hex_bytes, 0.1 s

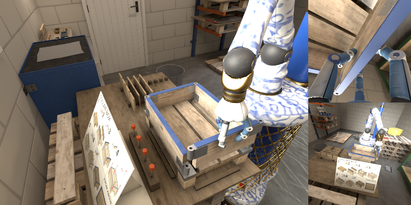R 219 446 385, 5 99 -11, 38 -13 -92, 39, tips 0 -15 150, 29 16 146, -29 16 146. Base. Camera 823, -3 60 80, 100 4 0

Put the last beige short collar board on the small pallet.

7FD7F78098147FE800D59800800800800800800800800800800800800
